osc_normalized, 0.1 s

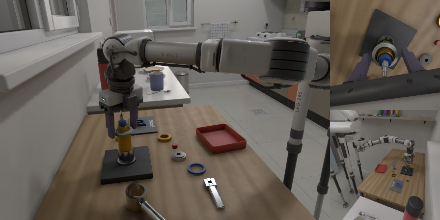R 846 -180 123, 4 -13 -99, -94 -34 1, 66. Base. Camera 1010 450 413, -40 -85 -35, -89 44 -5

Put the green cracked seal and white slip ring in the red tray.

[0.001, 0.000, -0.001, 0.066, 0.026, 0.001, -0.20, 0.000, 0.000, 0.000]
